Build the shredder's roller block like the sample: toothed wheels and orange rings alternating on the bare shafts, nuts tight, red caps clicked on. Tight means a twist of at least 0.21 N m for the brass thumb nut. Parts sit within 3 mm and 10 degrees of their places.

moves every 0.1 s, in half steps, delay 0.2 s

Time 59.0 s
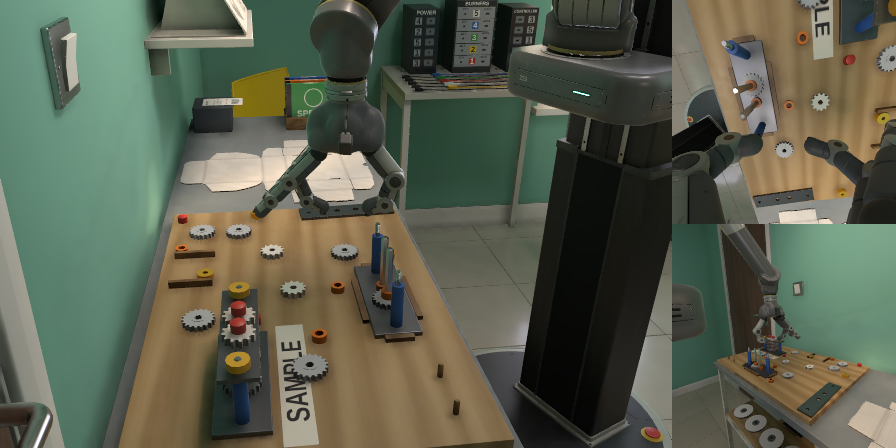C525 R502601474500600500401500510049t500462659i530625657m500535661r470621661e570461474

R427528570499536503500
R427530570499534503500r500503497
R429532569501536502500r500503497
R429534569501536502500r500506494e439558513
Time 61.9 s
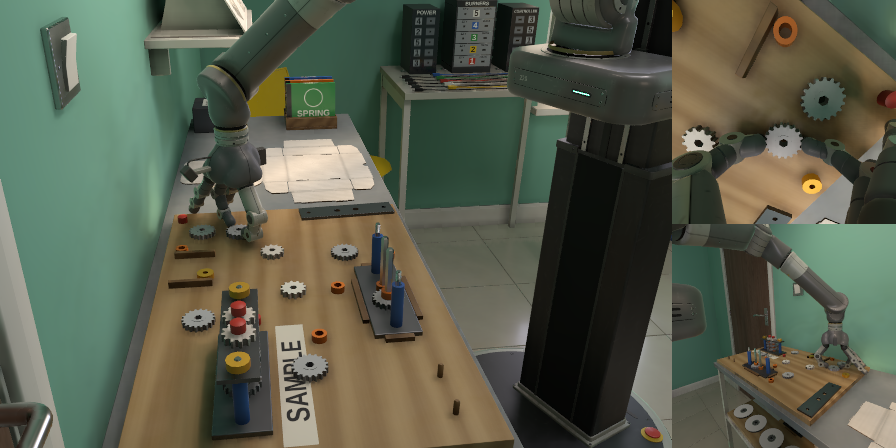C525 R455632520500600500439500579041t500466658i530624657m500531660r470619662e526503489

R500498500i500494505r500501499
R500492500t500504499r500501499
R502478499i500496503r500499501
R506458494t500505498i500495504m500494498r500496503
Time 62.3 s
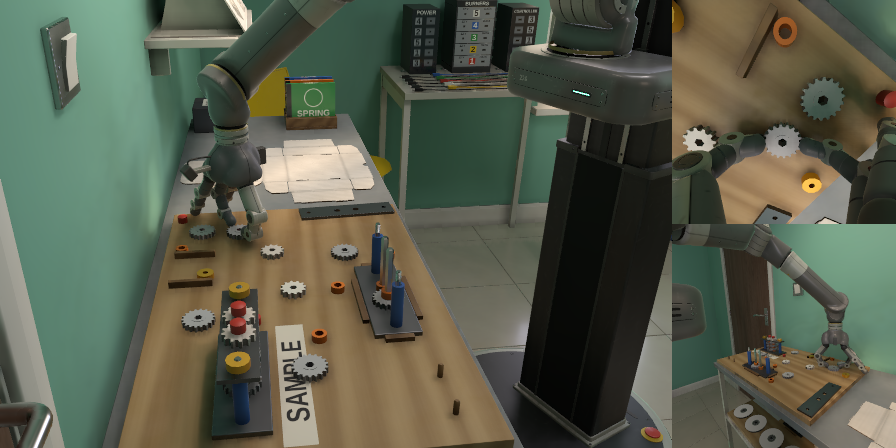C525 R455632520500600500439500580039t500466658i530619662m500528660r470619662e526503489

R525440479500494500500t500506498i500495504m500493498
R546432463500488500500i500495503m500492498e548432467
R565438448500484500500t500507498m500491497r500496503e561430457
R575450438500482500500t500507497i500496502m500489496r500494504
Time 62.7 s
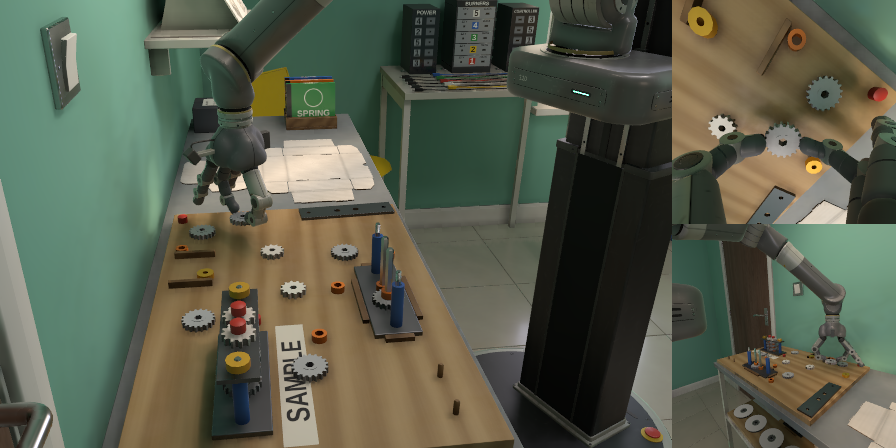C525 R458622516500600500437500578039t500466658i530614666m500529660r470615665e530495487

R580460433502482499500i500494504m500488495
R582466434501482497500t500508497i500493504m500487495r500495503
R584472433501480497500i500493504m500486494r500495503
R585476430501480497500t500509496i500494503r500494504
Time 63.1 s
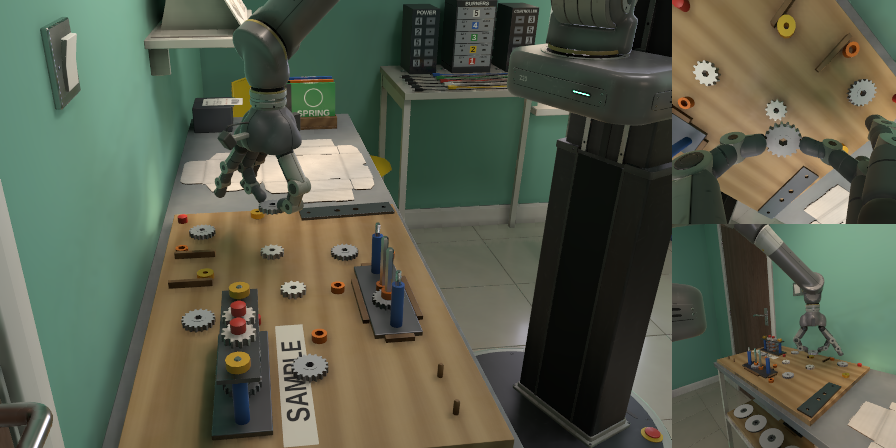C525 R475611503499600500427499569039t500467658i530608670m500529661r470610669e544480479

R585478430501480497500i500495503m500485494r500493504
R585482430499480498500t500510496i500495503m500484493
R585486430499480498500i500495502r500496502e572468481
R583488431500480500500i500496502r500496502
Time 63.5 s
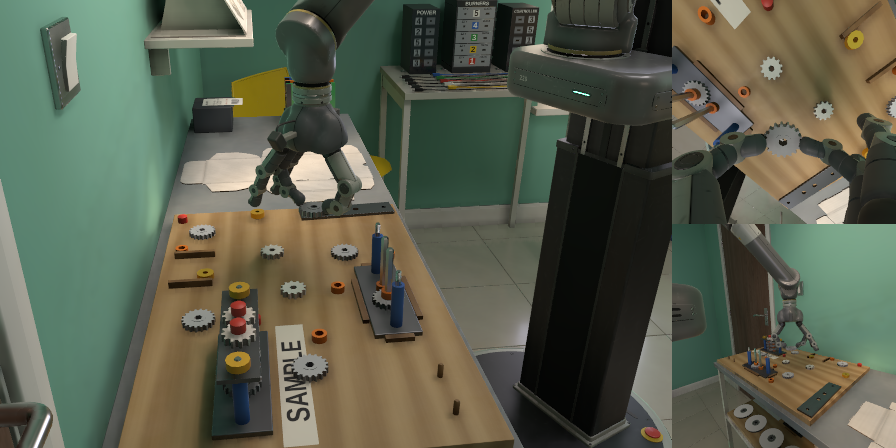C525 R493606488499600500418499557039t500467659i530600674m500529661r470603673e560468473

R583492431502480499500
R579498436501482497500i500498501r500496502
R558506452499486498500
R538512470499490498500
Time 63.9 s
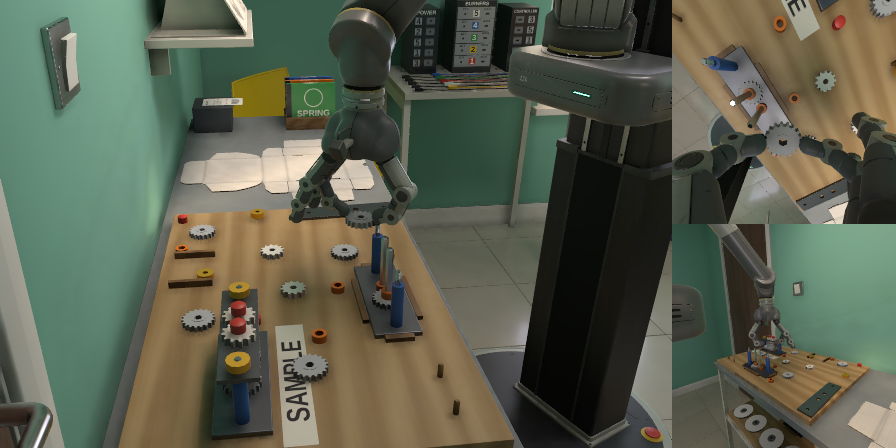C525 R512604472499600500410499543039t500467659i530596676m500529661r470599675e576461470

R519508485
hold
hold
hold
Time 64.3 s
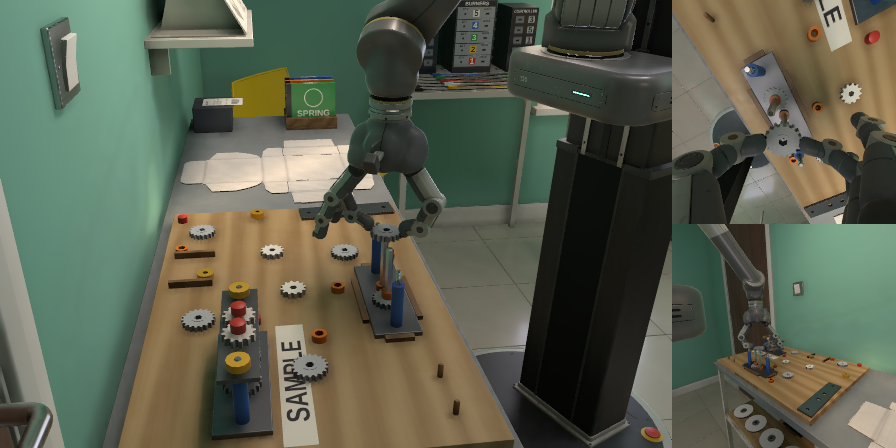C525 R519606466500600500407500538039t500467659i530595676m500529661r470597676e582460468

hold
hold
R498498501500498500500
R498500501500494500500
R498504501
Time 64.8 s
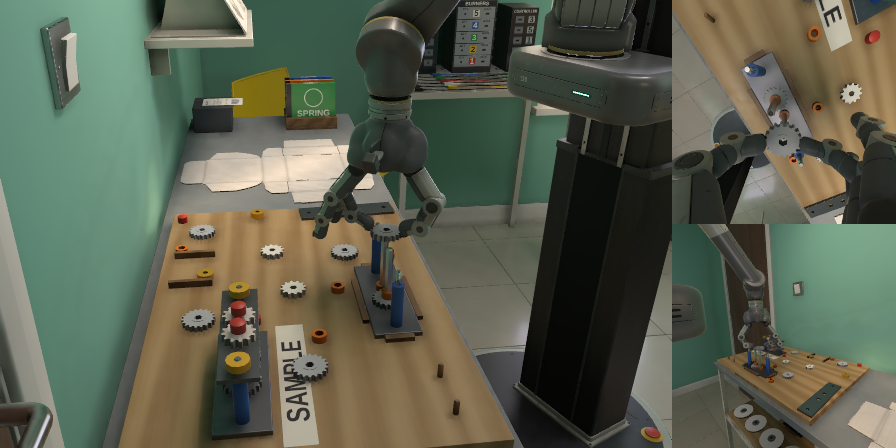C525 R519606467500600500408500538039t500467659i530595676m500529661r470597676e582460468

R498510501500498500500
R500520500500498500500
R500530500
R500544500
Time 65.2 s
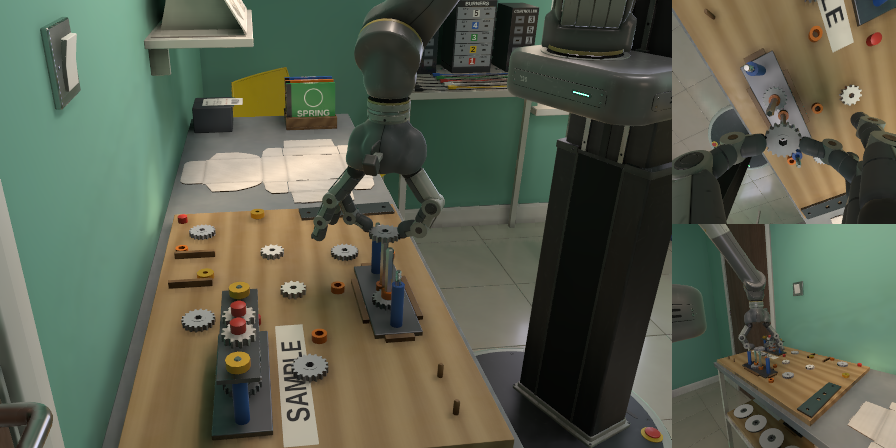C525 R519607467500600500406500535039t500467659i530595676m500529661r470597676e580461468

R500556500e473536481
R500560500e471538480
R501556502e469536485
R501544502
